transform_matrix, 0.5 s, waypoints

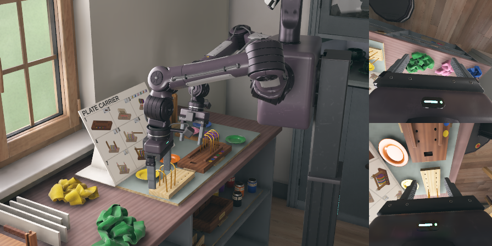R 422 -74 148, 6 30 -95, -98 19 0, 71. L 332 507 285, 0 0 -100, 0 100 0, 110. Base. Camera -159 1765 973, 29 -88 -36, -95 -32 0
right matrix: -0.185 -0.981 0.057 0.422 -0.933 0.193 0.303 -0.074 -0.308 0.003 -0.951 0.148; gripper: 0.071
left matrix: -1.000 -0.001 -0.003 0.332 -0.001 1.000 -0.003 0.507 0.003 -0.003 -1.000 0.285; gripper: 0.110
base: 0.000 0.000 0.000

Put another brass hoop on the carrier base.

right matrix: -0.175 -0.983 0.059 0.453 -0.932 0.184 0.312 0.092 -0.318 0.000 -0.948 0.140
left matrix: -1.000 -0.001 -0.001 0.332 -0.001 1.000 -0.002 0.507 0.001 -0.002 -1.000 0.285
